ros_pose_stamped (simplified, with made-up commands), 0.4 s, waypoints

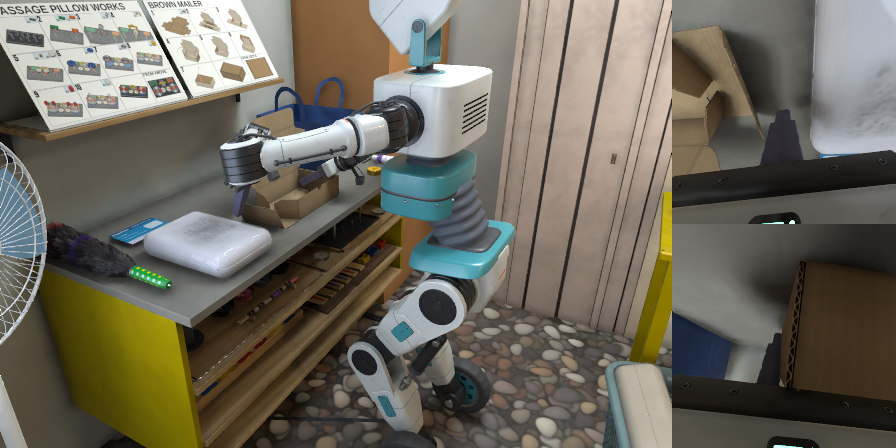R 553 -133 30, 85 4 -53, -6 100 -1, 9. L 517 242 62, 43 -6 -90, -6 99 -9, 0. Base. Camera -456 1198 624, 50 -76 -42, -84 -55 -2
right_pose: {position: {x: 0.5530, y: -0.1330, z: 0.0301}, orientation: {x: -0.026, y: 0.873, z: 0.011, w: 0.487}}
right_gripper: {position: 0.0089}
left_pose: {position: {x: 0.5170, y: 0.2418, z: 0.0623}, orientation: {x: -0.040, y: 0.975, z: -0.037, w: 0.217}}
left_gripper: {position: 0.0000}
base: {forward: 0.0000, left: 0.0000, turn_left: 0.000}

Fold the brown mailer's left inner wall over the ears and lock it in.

right_pose: {position: {x: 0.5496, y: -0.1317, z: 0.0217}, orientation: {x: -0.027, y: 0.878, z: 0.012, w: 0.479}}
right_gripper: {position: 0.0000}
left_pose: {position: {x: 0.5192, y: 0.2350, z: 0.0419}, orientation: {x: -0.036, y: 0.976, z: -0.048, w: 0.210}}
left_gripper: {position: 0.0004}
base: {forward: 0.0001, left: 0.0000, turn_left: 0.000}
